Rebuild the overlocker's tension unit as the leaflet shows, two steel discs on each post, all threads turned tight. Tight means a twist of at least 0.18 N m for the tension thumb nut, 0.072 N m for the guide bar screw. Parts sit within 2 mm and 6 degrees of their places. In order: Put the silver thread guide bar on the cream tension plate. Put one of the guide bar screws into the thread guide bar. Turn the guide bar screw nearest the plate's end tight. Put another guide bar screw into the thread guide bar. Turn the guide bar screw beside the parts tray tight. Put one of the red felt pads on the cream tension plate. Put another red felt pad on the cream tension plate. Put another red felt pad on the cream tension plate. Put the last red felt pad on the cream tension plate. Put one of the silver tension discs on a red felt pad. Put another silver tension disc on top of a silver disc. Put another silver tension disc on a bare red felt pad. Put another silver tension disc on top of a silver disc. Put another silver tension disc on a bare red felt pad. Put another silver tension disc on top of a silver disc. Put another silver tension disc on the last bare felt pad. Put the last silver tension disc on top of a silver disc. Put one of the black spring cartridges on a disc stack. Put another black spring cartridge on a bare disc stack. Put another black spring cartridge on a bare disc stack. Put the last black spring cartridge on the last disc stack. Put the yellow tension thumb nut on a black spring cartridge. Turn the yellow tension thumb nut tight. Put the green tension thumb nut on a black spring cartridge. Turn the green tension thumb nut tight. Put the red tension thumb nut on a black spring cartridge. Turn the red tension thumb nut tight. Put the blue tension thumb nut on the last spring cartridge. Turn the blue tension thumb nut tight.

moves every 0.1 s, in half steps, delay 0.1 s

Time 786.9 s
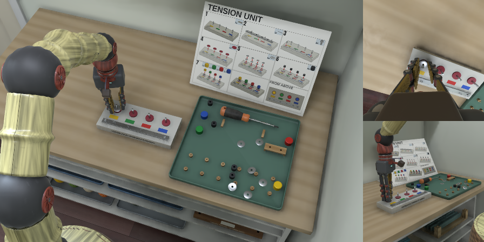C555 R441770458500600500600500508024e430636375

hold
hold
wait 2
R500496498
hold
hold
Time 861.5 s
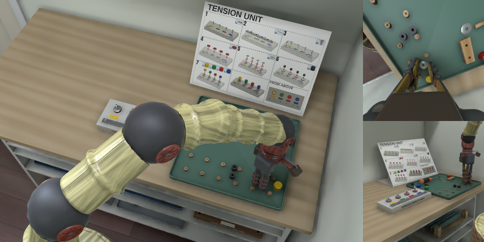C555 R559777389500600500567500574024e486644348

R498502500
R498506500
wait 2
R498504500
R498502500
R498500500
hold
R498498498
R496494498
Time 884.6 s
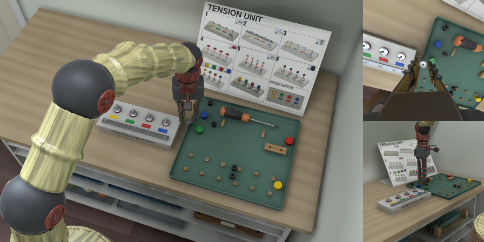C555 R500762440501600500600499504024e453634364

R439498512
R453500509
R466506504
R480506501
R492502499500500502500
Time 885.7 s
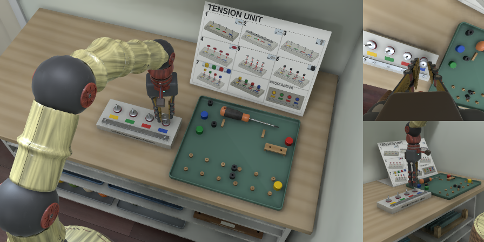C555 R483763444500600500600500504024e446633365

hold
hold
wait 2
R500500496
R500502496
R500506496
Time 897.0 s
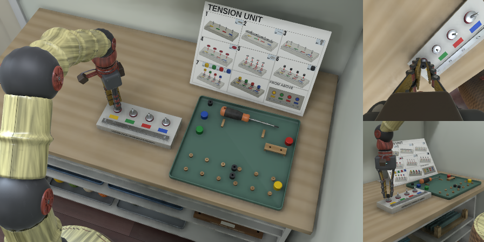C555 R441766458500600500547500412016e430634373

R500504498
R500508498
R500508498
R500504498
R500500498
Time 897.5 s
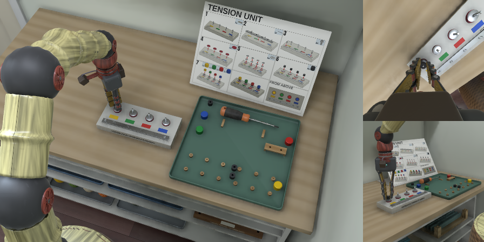C555 R441768458500600500547500412016e430635374

hold
hold
R500498498500500500510
hold
hold
hold
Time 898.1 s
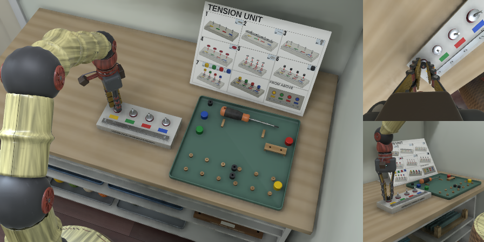C555 R441769458500600500547499412016e430636374

hold
hold
R502496496
hold
R500488496
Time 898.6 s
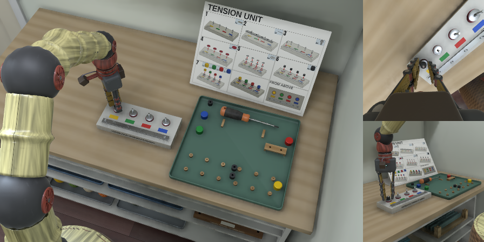C555 R441769458500600500547500412026e430636374

R500468496
R509454491502498500500
R536458473500490500500
R565472455500482500503
R582488444500476500500
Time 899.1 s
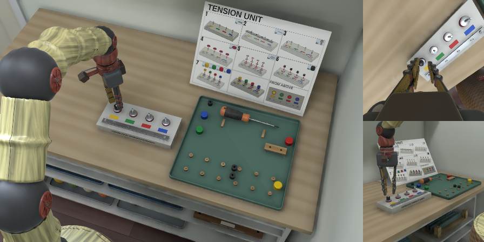C555 R444761456500600500550500413026e431632369

R590494439500474500500
R592496437498474500500
R590498435498474498500
R590498435500474498500
R592498435500474498500
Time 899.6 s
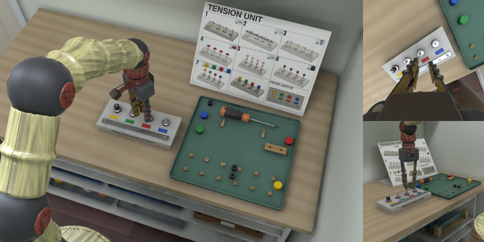C555 R466760442499600500567501426029e439628360

R594496437500474498500
R592498437498474498500
R592498437498474498500
R592498437500474498500
R592496437500474498500
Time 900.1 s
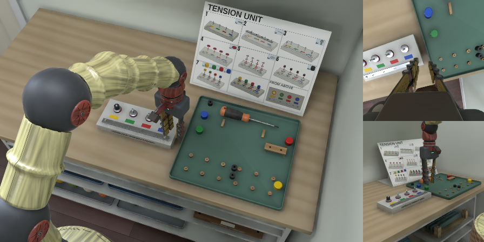C555 R493760423499600500584501446029e448627352

R592496437498474498500
R592498437498474496500
R592498437500474496500
R590498439500474498500
R586502442500476498500
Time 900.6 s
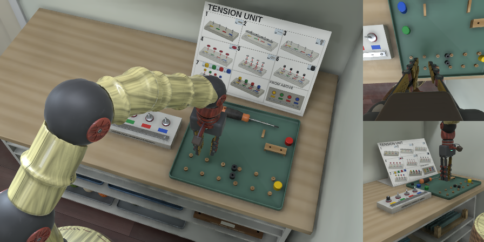C555 R518760407500600500595501468029e458628347

R573516451498480498500
R555528460498482498500
R536536475500484498500
R519538487500488496500
R506530494
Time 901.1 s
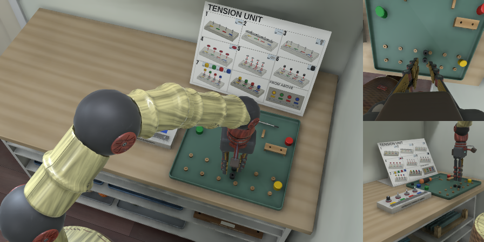C555 R536766395499600501599501487029e468632345

R500518498500498498500
hold
hold
hold
R498498500
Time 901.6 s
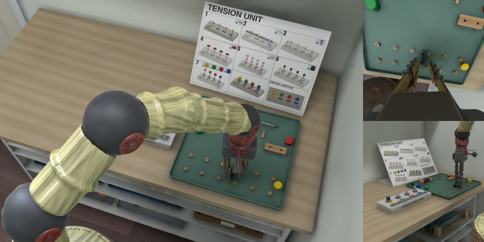C555 R537771394500600500599500490029e470634346

hold
hold
R498498500
R496498500
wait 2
R498512500
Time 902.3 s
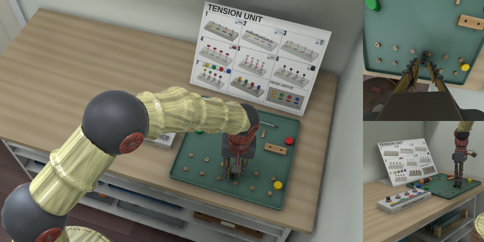C555 R537771394500600500599500490029e470634347

R496524500500498500500
R496526500
R498516500
hold
hold
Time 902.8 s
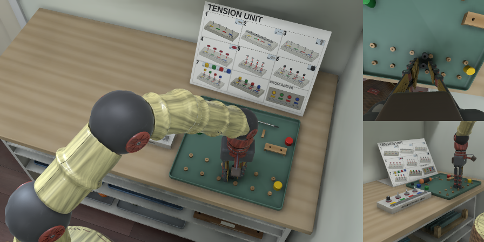C555 R536777395500600500600500491029e472637349

R498496498500500500481
hold
hold
hold
hold
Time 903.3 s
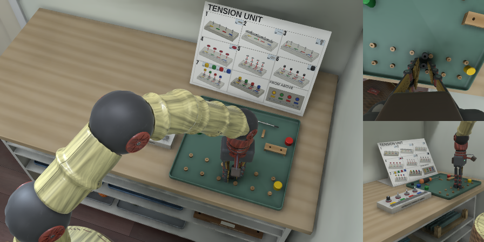C555 R536777395500600500600500491021e473637349

hold
hold
hold
hold
hold
R498478500
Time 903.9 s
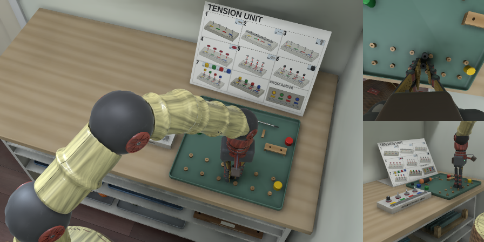C555 R536777395500600500600500491016e473637349

R492460505
R471452518
R448460532
R431468547
R420476556
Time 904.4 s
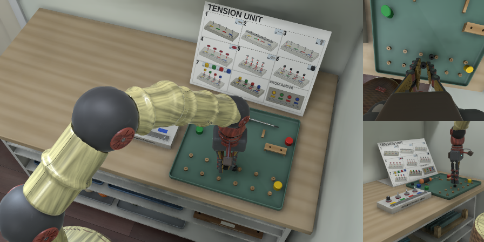C555 R529768400501600500600499491016e466632347

R416478560
R416478558
R416480558
R416482558
R416486558
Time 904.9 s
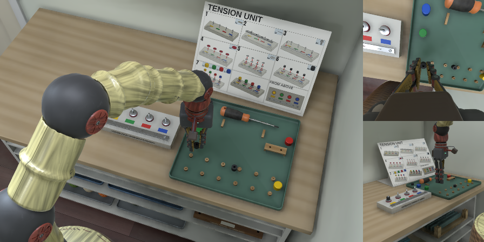C555 R506763417501600499600499491016e454629351

R416486558
R416488558
R418490558
R418494558
R418496558
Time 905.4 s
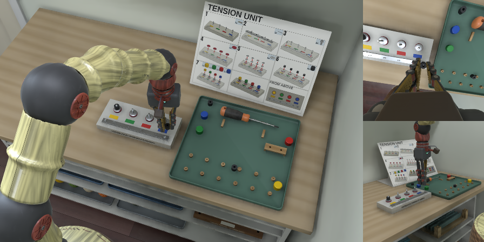C555 R483760433501600499600499491016e445628357

R420498556
R424498552
R431496547
R441498540
R454500533
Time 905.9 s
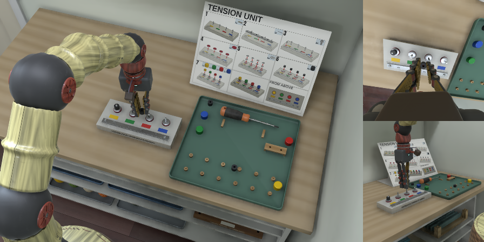C555 R463760448501600499600499491016e438630364

R464502525
R475504516
R487504509
R494502502
hold
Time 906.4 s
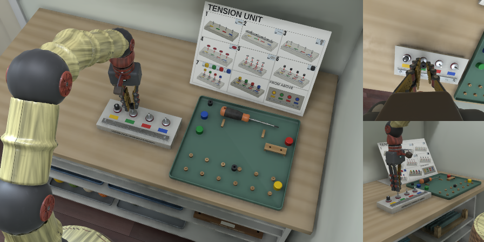C555 R455762454500600500600500491016e435632369

hold
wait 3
R502494496
hold
R502496496
hold
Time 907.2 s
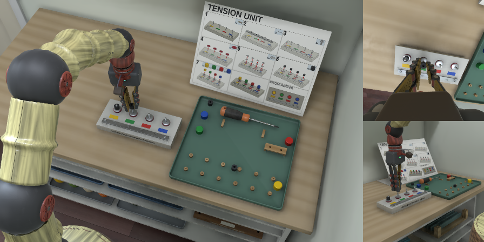C555 R455762454500600500600500491016e435632369

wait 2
R500498496
R500500494
R502504494
R502506496
R500508498
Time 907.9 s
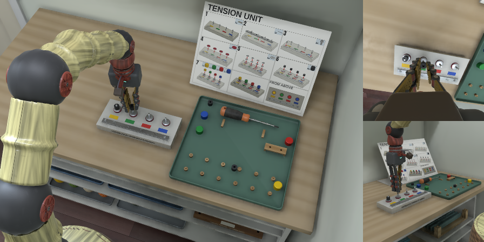C555 R455763453500600500600500491016e435632369

R498506498
R498510498
R502506496
R504500496
R502496498
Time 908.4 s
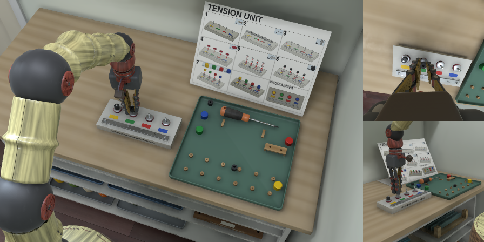C555 R455766453500600500600500491016e435633370

hold
R500498496
R500498494
hold
R502498496
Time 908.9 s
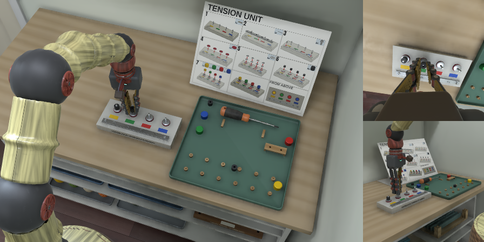C555 R455766453500600500600500491016e435633370

R502502496
R502508496
R502512496
R500498498500500500500
hold
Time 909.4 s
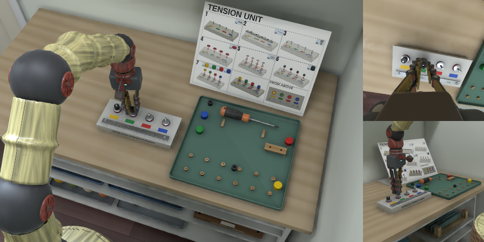C555 R455766453500600501600500491016e435634370

hold
hold
hold
R502494496
R502496496
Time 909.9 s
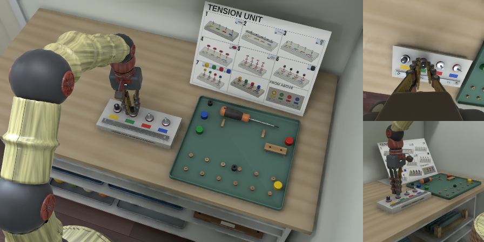C555 R455766453500600501600500491016e435634370

R502502496
R500506496
R500508496
R502506496
hold
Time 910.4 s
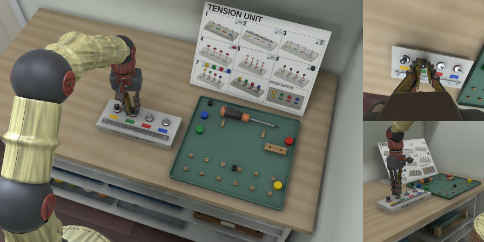C555 R455768453500600501600500491016e436634371

hold
R500498496500500500510
hold
hold
hold
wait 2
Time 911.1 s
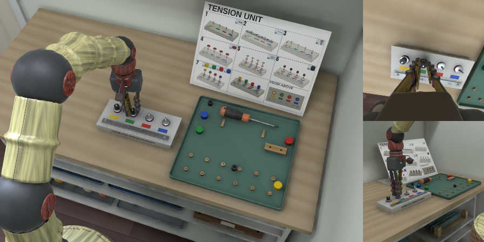C555 R455768453500600501600500491017e436634371

hold
R502482498
R502462498
R519454487500510500500
R544464469500524500500
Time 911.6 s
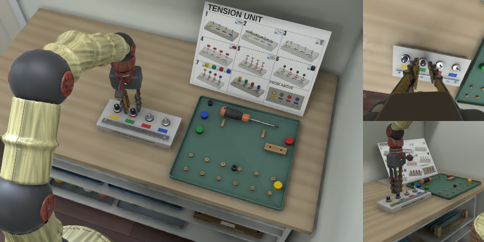C555 R456764453500600501599500490026e435633369

R569478453500536500503
R584490446498544500500
R590496443498546500500
R588498443500546500500
R588498441500548498500
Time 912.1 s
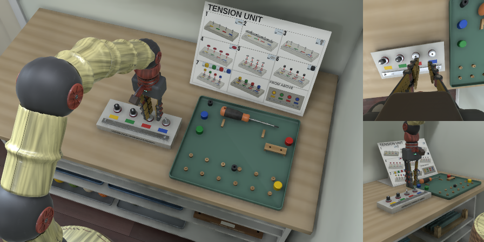C555 R476760440499600500589501454026e442629361

R588496441498548498500
R590496441498546498500
R590498441500546498500
R590498441500546498500
R588498441498548500500
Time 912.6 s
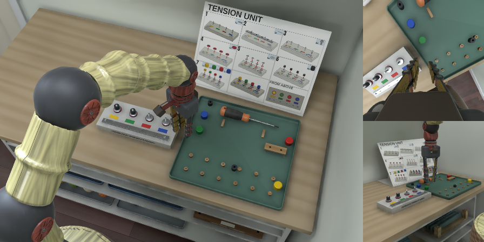C555 R498760426500600501564501423029e451629355

R588498443498548500500
R590498443498546498500
R588498443500546498500
R584500446500544498500
R577506452498540498500
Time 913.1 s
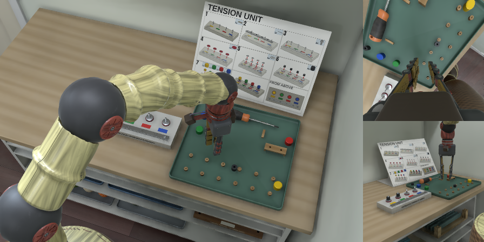C555 R525760409499600500520501402029e461630350

R563518459498536498500
R544532471500530498500
R525536482500524498500
R511532491500516498500
R502524496
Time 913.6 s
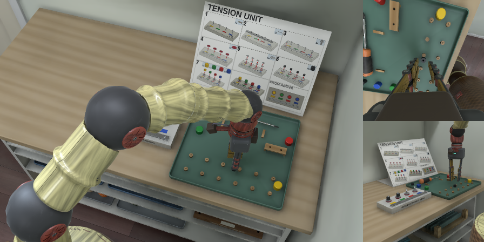C555 R538768401499600500491500400029e471635349

R498512498
hold
R498498500
hold
hold
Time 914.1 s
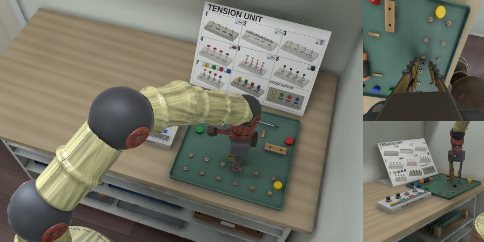C555 R538771401500600500490500401029e472636350

hold
hold
R496496500
hold
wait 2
R500512498
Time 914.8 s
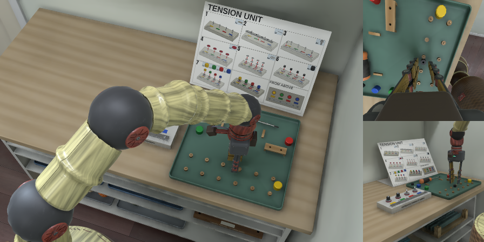C555 R538771401500600500490500401029e472636350

R502526498
R502526498
R500516498
hold
R498498498
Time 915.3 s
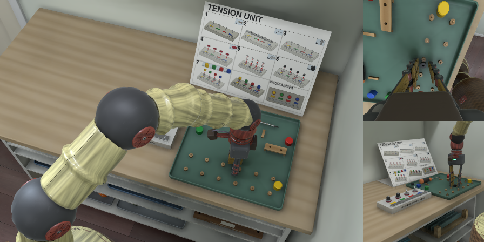C555 R539776401500600500490500401029e474639352

hold
R498498500500500500481
hold
hold
hold
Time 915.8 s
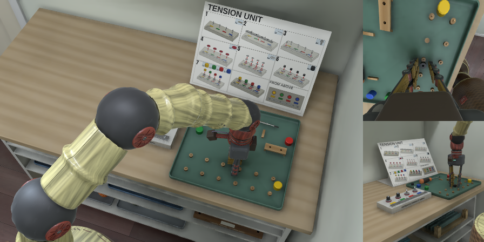C555 R538777401500600500490500401029e474639352

hold
R500496498
hold
hold
hold
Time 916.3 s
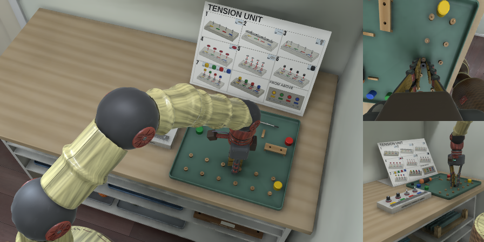C555 R538777401500600500490500401016e474639352

hold
R496476500
R490456505
R467450520500494498500
R440460534498488500500
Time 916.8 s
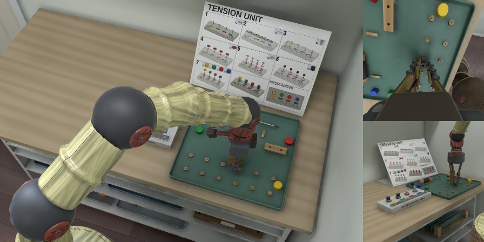C555 R538772402500600500490500401015e472637351

R421470550498484500500
R414474558500482502500
R408478559500482502500
R410478559502482502500
R410480557502482502500
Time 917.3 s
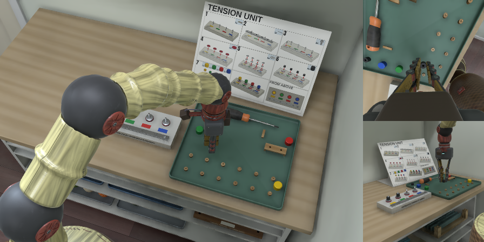C555 R518764416501600499504499400015e460631353

R410482557500482502500
R410484559500482502500
R410488561502482504500
R412492559502482504500
R416494554500482502500
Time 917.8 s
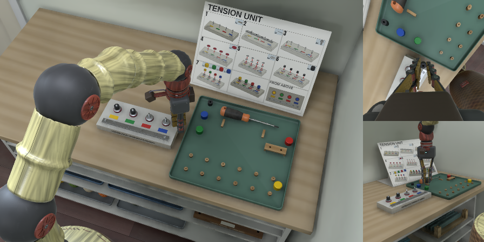C555 R493760432501600500521499402015e449629358

R423496550500486502500
R433498543502488502500
R446498534502488502500
R458500527502490502500
R471504518
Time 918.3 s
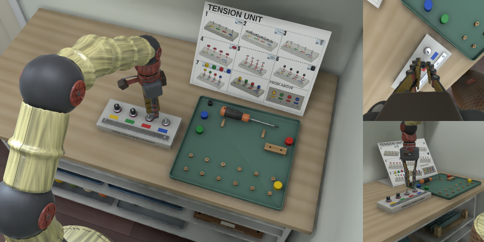C555 R473760445501600499535499406015e442631364

R485506509
R494502502
hold
hold
hold
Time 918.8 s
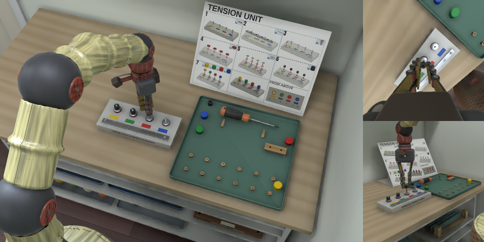C555 R469762449500600500537500407015e440632366

hold
hold
R502498496
hold
R502496496
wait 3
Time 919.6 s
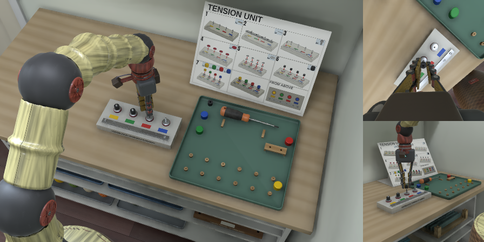C555 R469762448500600500537500407015e441632366

R502500498
R502502496
R502506496
R500508498
R500508498
R500506500
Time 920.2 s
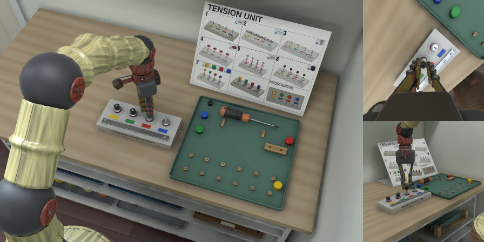C555 R469764448500600500537500407015e441632367

R500504496
R502502494
hold
R504498498
R500498498
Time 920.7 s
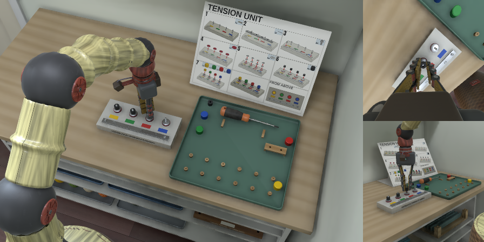C555 R469765448500600500537500407015e441633368

R498498496
hold
R500498498
R500502498
R502506498
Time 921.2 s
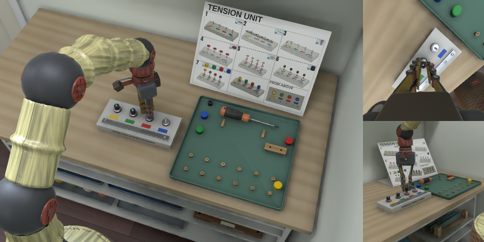C555 R469766448500600500537500407015e441633368

R502508498
R500506498
R500504496
hold
hold
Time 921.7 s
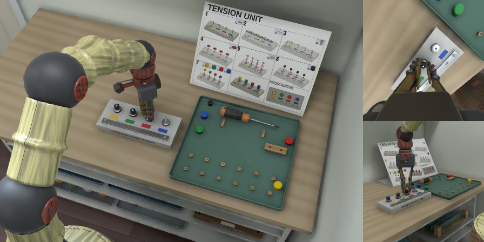C555 R469768448500600500537500407015e442634369

R500496498500500500510
hold
hold
hold
hold
hold
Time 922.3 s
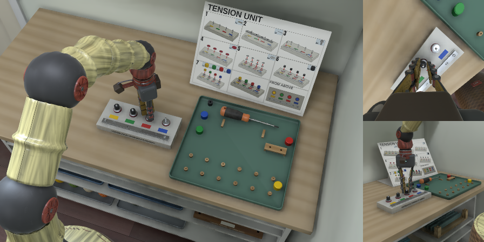C555 R469768448500600500537500407022e442634369

hold
R502482498
R502462498
R522454504500486500500
R553466514500464500500
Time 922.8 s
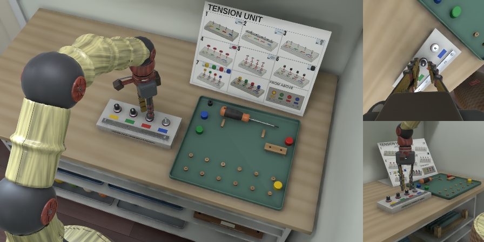C555 R470765448500600500537500407025e441633367

R582480524500446500500
R596492529500438500500
R600496531500434500500
R600498531502434500500
R598496529502434498500
